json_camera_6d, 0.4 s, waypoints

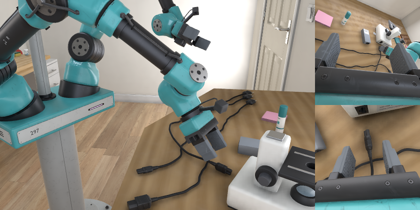R 149 118 711, 52 85 -5, -58 31 -75, 52. L 158 -240 996, 70 47 -54, -53 -16 -83, 94. Camera 441, 0 -92 -38
{"right": {"position": [0.149, 0.118, 0.711], "rotation": [0.622, -0.421, -0.660, -0.583, 0.313, -0.749], "gripper": 0.052}, "left": {"position": [0.158, -0.240, 0.996], "rotation": [0.476, -0.869, -0.134, -0.533, -0.164, -0.830], "gripper": 0.094}}

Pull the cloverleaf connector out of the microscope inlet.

{"right": {"position": [0.108, 0.048, 0.706], "rotation": [0.587, -0.472, -0.657, -0.588, 0.310, -0.748], "gripper": 0.080}, "left": {"position": [0.158, -0.240, 0.996], "rotation": [0.476, -0.869, -0.134, -0.533, -0.164, -0.830], "gripper": 0.094}}
